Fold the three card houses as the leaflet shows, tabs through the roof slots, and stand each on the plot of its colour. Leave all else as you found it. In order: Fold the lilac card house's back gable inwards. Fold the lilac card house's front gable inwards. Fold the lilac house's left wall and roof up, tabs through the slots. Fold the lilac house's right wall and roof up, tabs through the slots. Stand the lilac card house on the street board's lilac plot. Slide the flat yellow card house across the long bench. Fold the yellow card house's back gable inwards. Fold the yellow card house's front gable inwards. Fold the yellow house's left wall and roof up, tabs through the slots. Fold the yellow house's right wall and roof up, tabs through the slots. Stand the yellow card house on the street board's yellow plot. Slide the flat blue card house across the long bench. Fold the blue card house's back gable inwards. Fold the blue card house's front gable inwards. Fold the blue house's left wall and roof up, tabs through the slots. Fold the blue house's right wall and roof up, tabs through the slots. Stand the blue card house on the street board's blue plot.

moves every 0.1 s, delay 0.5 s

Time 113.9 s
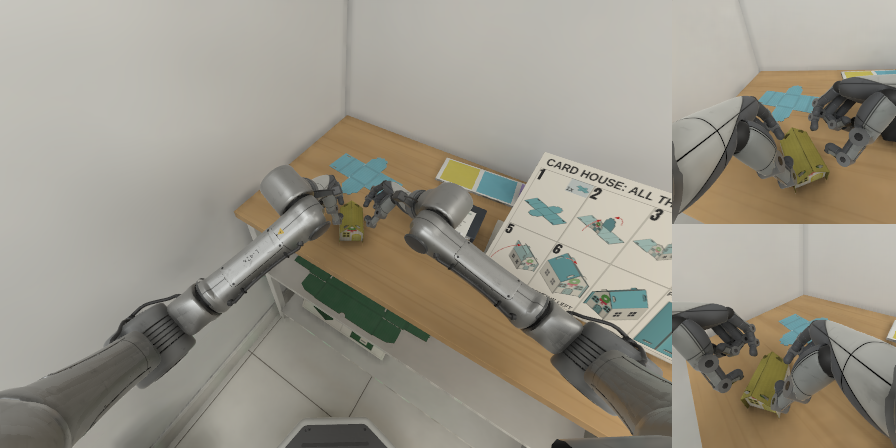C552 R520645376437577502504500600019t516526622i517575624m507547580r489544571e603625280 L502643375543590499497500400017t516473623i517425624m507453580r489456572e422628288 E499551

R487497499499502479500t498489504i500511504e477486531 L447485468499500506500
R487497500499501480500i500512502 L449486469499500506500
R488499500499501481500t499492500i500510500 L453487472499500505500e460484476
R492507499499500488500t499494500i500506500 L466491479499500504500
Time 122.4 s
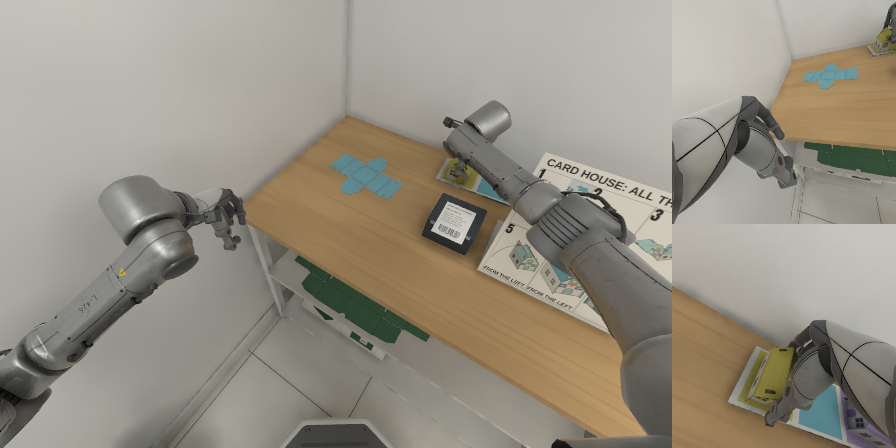C552 R597651430493600505559500581067t509494634i516607636m507547579r490543571e593594318 L452628346526597499498500400017t516473623i517425624m507453580r489456572e383621264 E499551

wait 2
R500498498
R500493498
R500485498
R499474499
R500465499
R500456498e511482504
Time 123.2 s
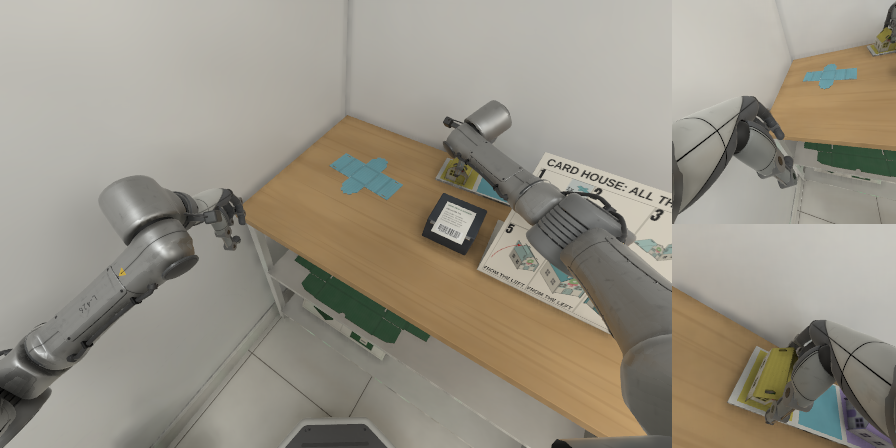C552 R597651430493600505559500581067t509494634i516607636m507547580r490543572e593594318 L451628346526597499498500400017t516473623i517425624m507453580r489456572e383621264 E499551

R500454498
R500469499
R500489499
hold
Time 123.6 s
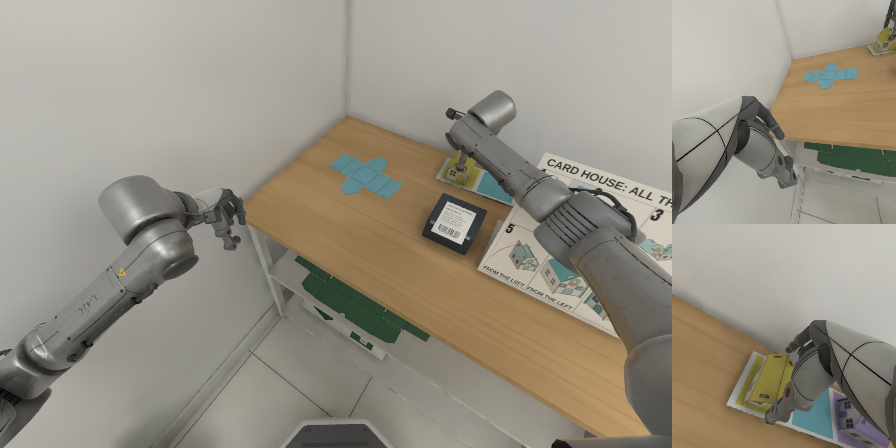C552 R597641430493600506559500581067t509495634i516607636m507547580r490543572e597591317 L451628346526597499498500400017t516473623i517425624m507453580r489456572e383621264 E499551

hold
R475506499500495500500t500498500i500503499
R451512500501491501500t499495499i500505498
R441516500501490501500
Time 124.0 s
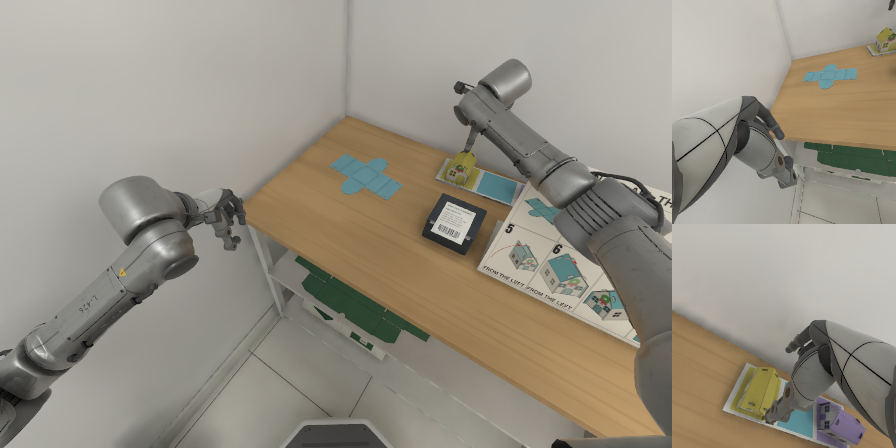C552 R597629430493600505559500581067t509495634i516607636m507547580r490543572e600587318 L451628346526597499498500400017t516473623i517425624m507453580r489456572e383621264 E499551

R442516500501490502500i500503499
R442516500501489502500i500501500e475508506
R443515500501489502500e473506507
R443515500500489502500e470504507
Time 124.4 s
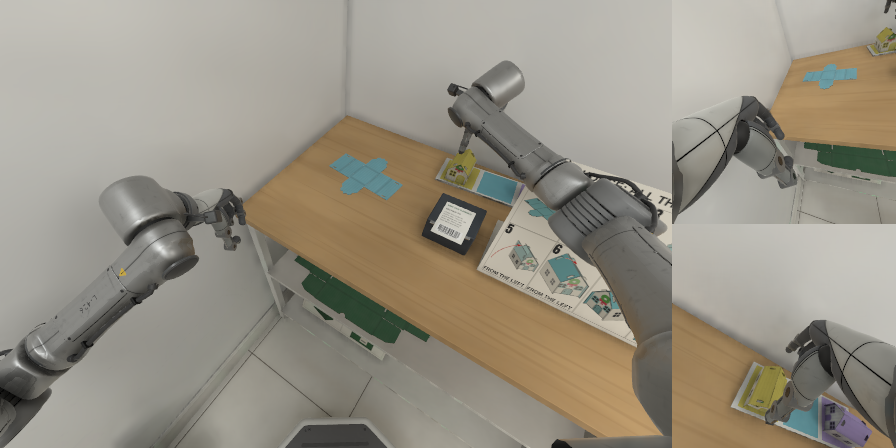C552 R587632431492600505553500585070t509492634i516610635m507547580r490543572e597589319 L451628346526597499498500400017t516473623i517425624m507453580r489456572e382621264 E499551

R444516500500490502500e468503507
R446515501501490502500
R450515500501491502500
R458517499501492501500
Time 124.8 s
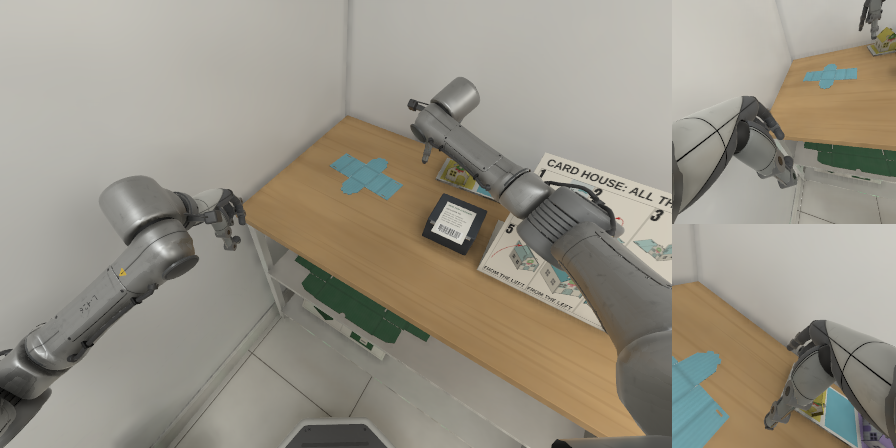C552 R562639431489599505539500592074t509490633i516613634m507547580r490543572e587593320 L452628346526597499498500400017t516473623i517425624m507453580r489456572e383621264 E499551

R467519499501494501500
R477520499501496501500
R485520499501497501500
R491518499501498501500
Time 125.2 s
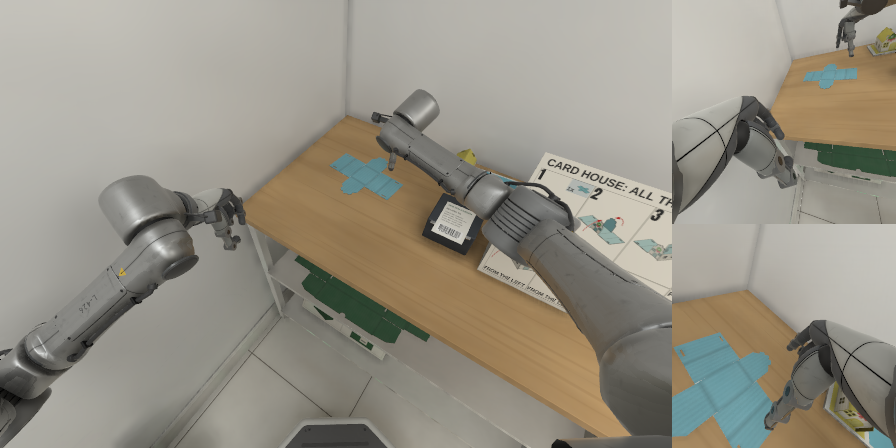C552 R538646432486599503525501597074t509490633i516612634m507547580r490543572e574595323 L452628346526597499498500400017t516473623i517425624m507453580r489456572e383620264 E499551

R494515499
R497510498501499500500
R499505498
hold
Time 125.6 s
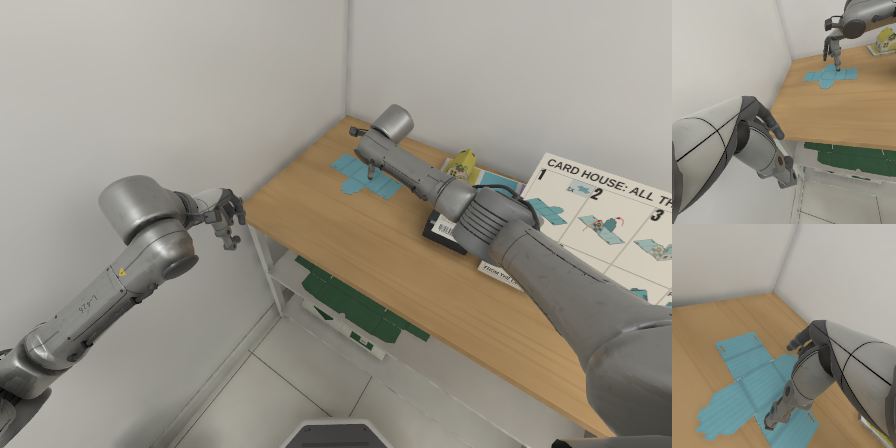C552 R526656432485599502517500598074t509490633i516612634m507547580r490543572e563596323 L452628346526597499498500400017t516473623i517425624m507453580r489456572e383620264 E499551

R500499498
hold
hold
hold
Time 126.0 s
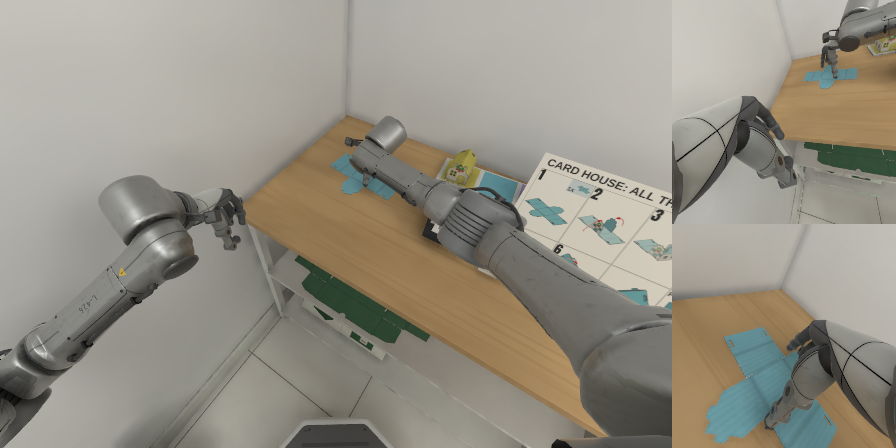C552 R524661432485599503516500599074t509490633i516612634m507547580r490543572e559597323 L452628346526597499498500400017t516473623i517425624m507453580r489456572e383621264 E499551

hold
hold
R502498498
hold
R502498498
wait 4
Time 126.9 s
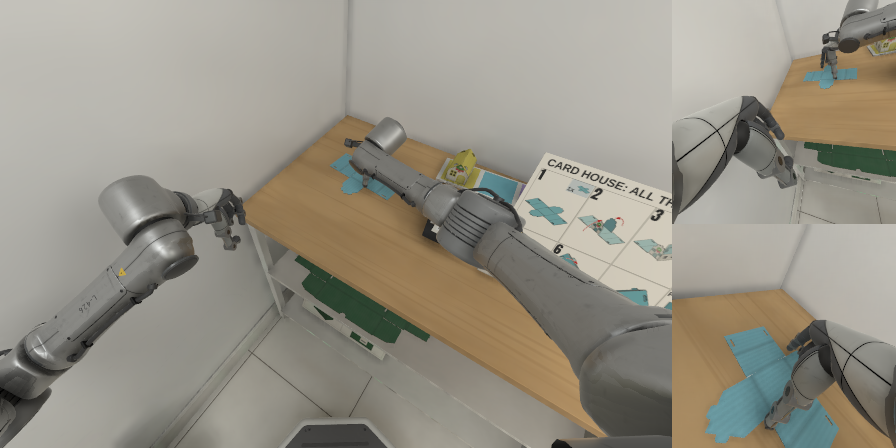C552 R524661432485599503516499599074t509490633i516612634m507547580r490543572e559597323 L452628346526597499498500400017t516473623i517425624m507453580r489456572e383621264 E499551

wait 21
R500503496499499500500
R499506495498499500500
R500507496
R500505495500499500500
R496503481499495501500
R493502464499490501500e539523484
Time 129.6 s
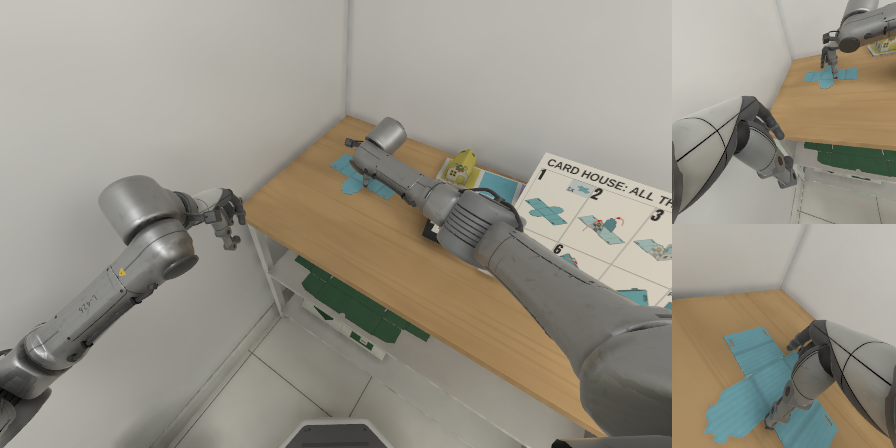C552 R524662432485599502515500599074t509490633i516612634m507547580r490543572e559597323 L452628346526597499498500400017t516473623i517425624m507453580r489456572e383621264 E499551

R493502456499487500500e543524480
R491502454499486500500i501497501e536520481
R490502455499487501500i501496501
R490502456499487501500
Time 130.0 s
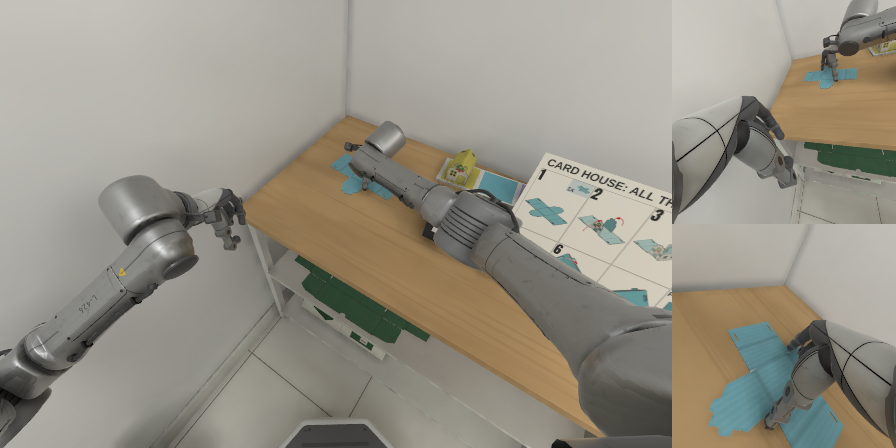C552 R523664429484599500512502599075t509490633i516614633m507547580r490543572e561599321 L452628346526597499498500400017t516473623i517425624m507453580r489456572e383620264 E499551

R490502456499486500500i500497501
R490502455498486500500 L501499499
R491502455498487501500
R491502456499487501500i500497501
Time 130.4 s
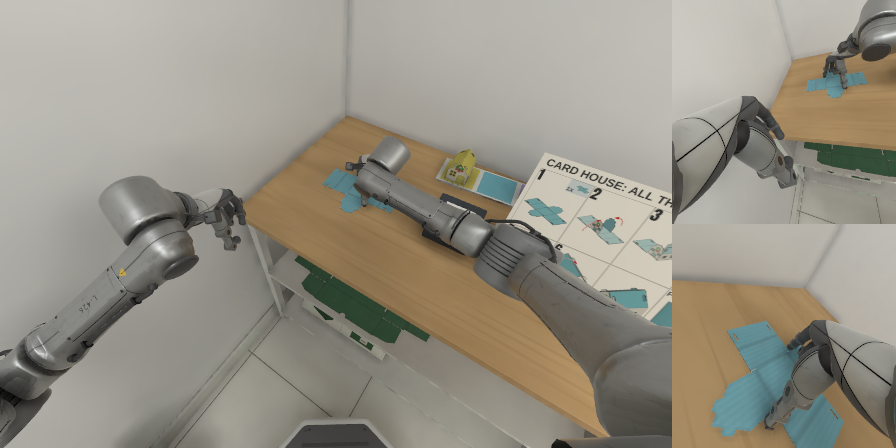C552 R519664410485599498493501600074t509490633i517613634m507547580r490543572e578609312 L452628346526597499498500400017t516473623i517425624m507453580r489456572e383621264 E499551

R490502457499487500500i500496501e519503488
R491502460499488500500i500495501
R494502470499491500500i500495501
R496502480498494500500i501494502
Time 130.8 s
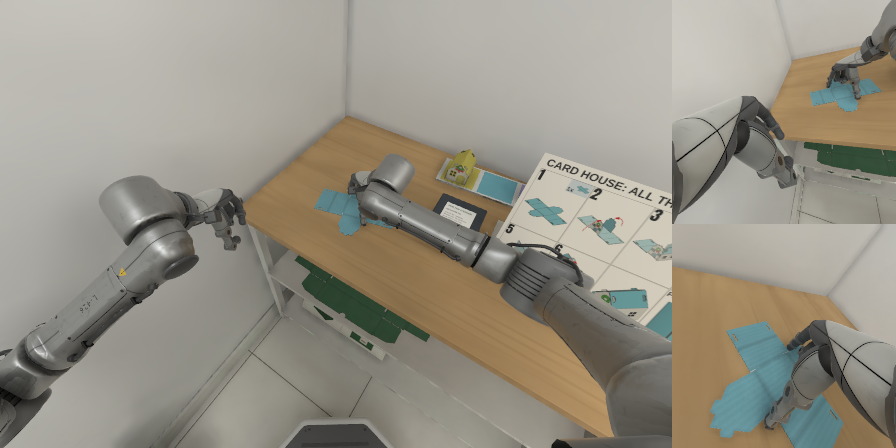C552 R515664392486599495474501597074t509490633i516613634m507547580r490543572e589614304 L452628346526597499498500400017t516473623i517425624m507453580r489456572e383621264 E499551

R498502489i501494502
Ri501492502
R501502497499499500500i501491502
Rt500501500i501491502
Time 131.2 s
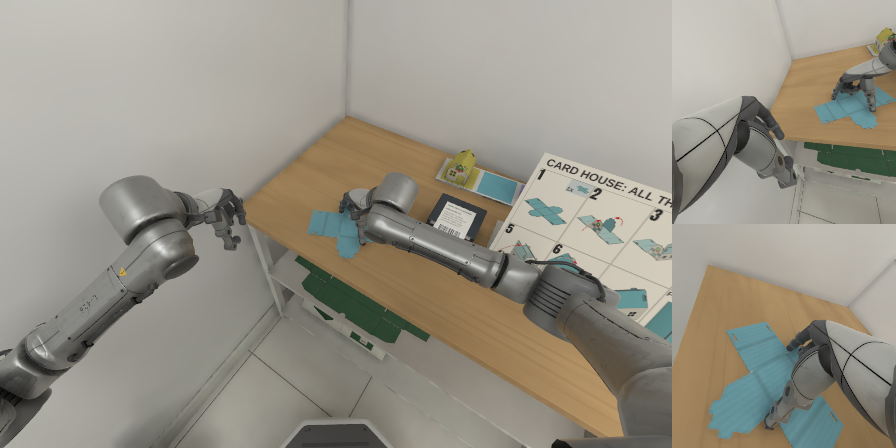C552 R511664377487599493459501591073t509490633i516610634m507547580r490543572e595616299 L452628346526597499498500400017t516473623i517425624m507453580r489456572e383621264 E499551

R501503498i501491502
Ri501490502
hold
Ri501490502
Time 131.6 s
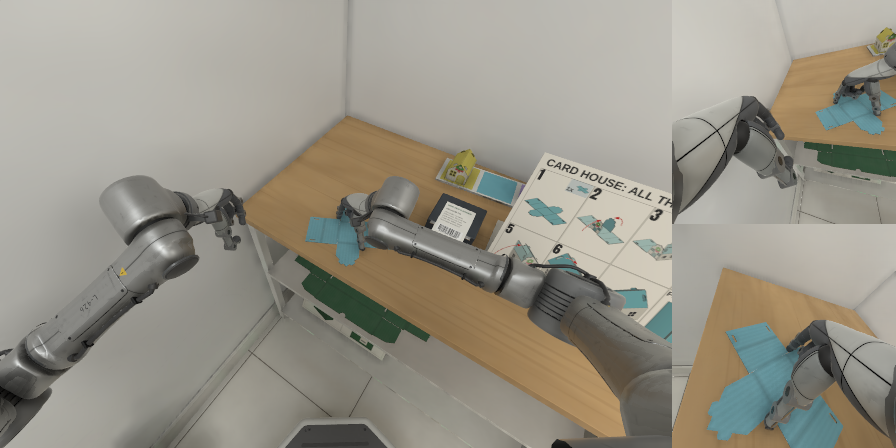C552 R510664374487599493456501590072t509490633i516609635m507547580r490543572e596616299 L452628346526597499498500400017t516473623i517425624m507453580r489456572e383621264 E499551

Rt500501500
hold
Rt500502500
Ri500491502
Rt500504501
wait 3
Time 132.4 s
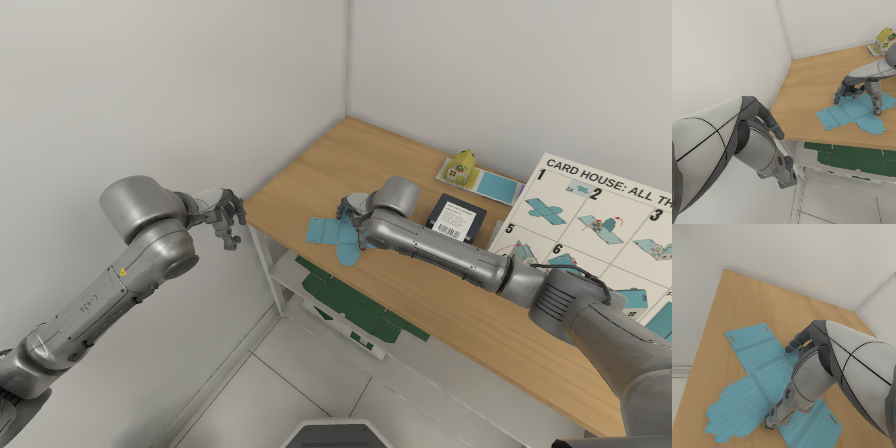C552 R510663375487599493456500590071t509490633i517607635m507547580r490543572e597616299 L452628346526597499498500400017t516473623i517425624m507453580r489456572e383621264 E499551

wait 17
Ri500491502
hold
R501503497t501505502 Lt500501500
R500494495499497500500t501508502i500498501 Lt499504500i499496500
R500483492499493500500t502511501i499500500 Lt499508500i499493500
R499483487499485499500t502510500i500504499
R499491481499477499500t501507499i500505498 L502499499
R499497477500473500500t501507497 L515508509500501497500
R498497477500472500500t502508494 L532518522499502493500
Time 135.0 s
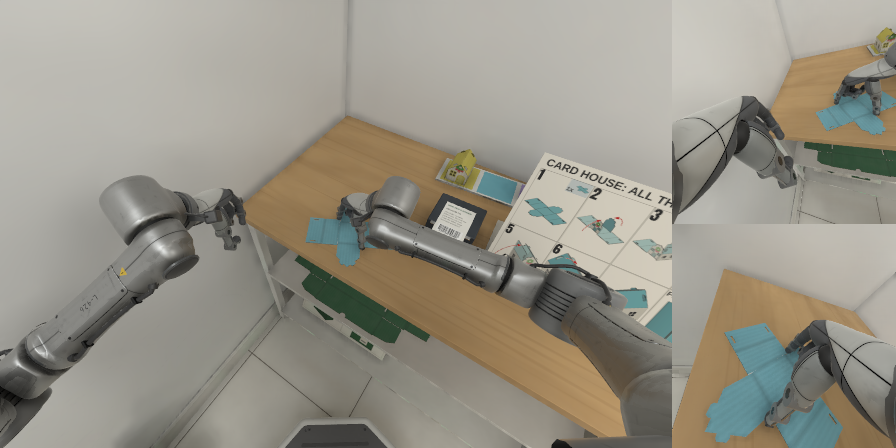C552 R510663374487599492454501589065t509494634i516603637m507547580r490543572e597615299 L452628346526597499498500400018t516474623i517425624m507453580r489456572e383621264 E499551

R498498477500472500500t502510491 L542524529498503491500
R499498478500472500500t503510490 L544525531499503491500
R499499477499473500500t502510494 L544525530500502490500
R497499476499473501500t502509497 L544524529500502490500
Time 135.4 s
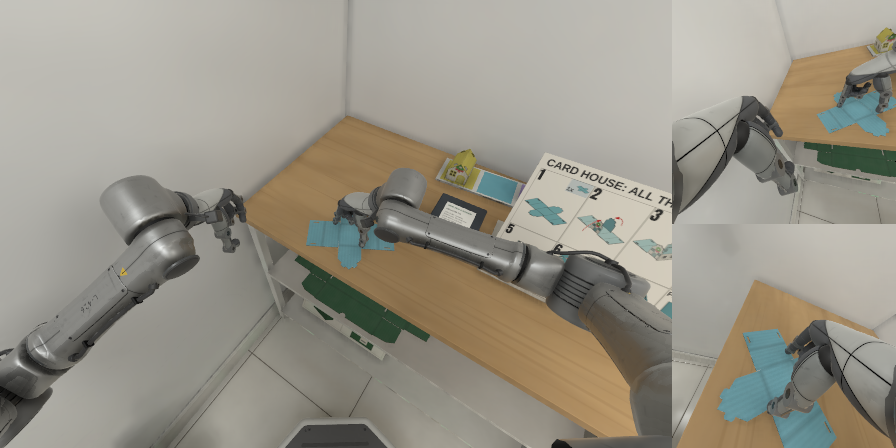C552 R510658367491599489430502571054t511506634i516605636m507547580r490543572e604608303 L454630348528596499498500400028t515480623i516418624m507453580r489456572e385622265 E499551

R497504477499478500500t501507499 L541524527500502491500
R498509479500484500500 L538525525500502492500
R499511483499489500500t500501500 L532526521500502493500
R499509488499494500500 L524525516500501495500
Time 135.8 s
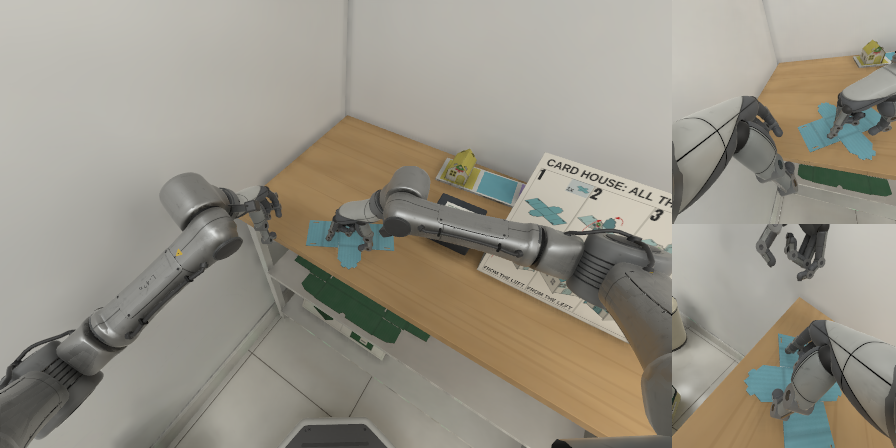C552 R509658357497599487407502537041t514519623i516605636m507547580r490543572e607599307 L473640361540591495493498400028t515481623i516418624m507453580r489456572e399627273 E499551

R499505493 L516524511501500496500
R500501497500499500500 L510522506
Rt498499504i500493502m500500499r500500499 L506517503
R500500499t499510502i501475503m500500496r500500497 L503510502500499499500
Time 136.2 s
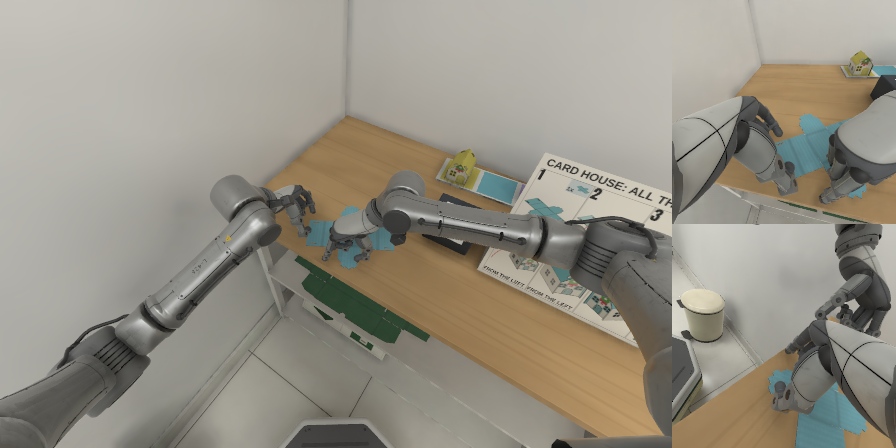C552 R508662348500599486401502512034t516526622i516605636m507547580r490543572e606597309 L490651372550586491489497401028t515481623i516418624m507453580r489456572e412630280 E499551

Rt501522496i502459500 L501504500
R500501499t501523493i502463498m500500497r500500497
Rt500515494i502476496m500500497r500500497
Rt498504499i501494498m500500497r500500497
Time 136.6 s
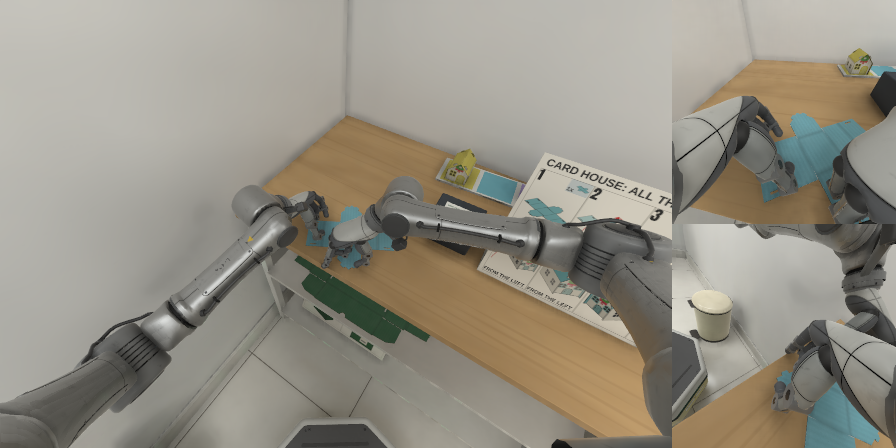C552 R508663347500599486400501510035t515525623i516604636m507547580r490543572e606597309 L495660375553584491488497401028t515481623i516418624m507453580r489456572e418632280 E499551

Rt497499501i500500499m500500497r500500497
Rt497498501i500502500m500500497r500500497
Rt497500499i500501500m500500497r500501497
Rt498502497i500500499m500500497r500501497
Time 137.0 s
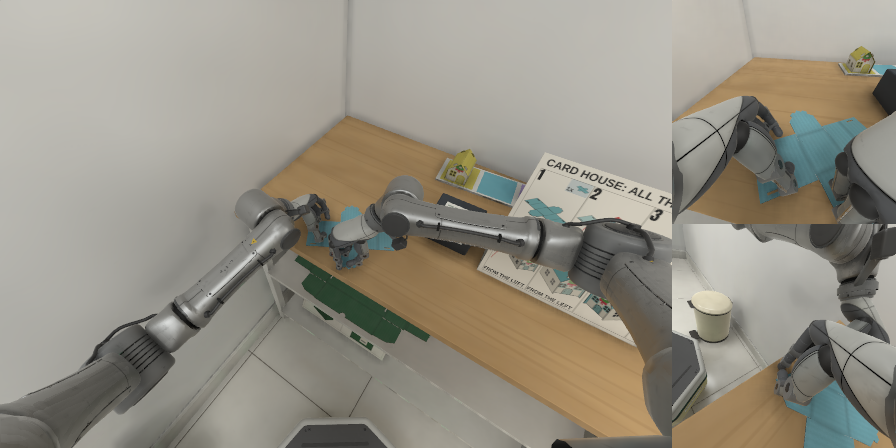C552 R507663347500599486400501510000t519547620i518561637m507547576r490543568e606597309 L495662376554584491489497401028t515481623i516418624m507453580r489456572e418632280 E499551

Rt500511492i502489488m500500497
Rt500510493i502489488m500501497r500501498
Rt499505497i502496486
Rt498492507i499504496m500499511r500499510 L500499499
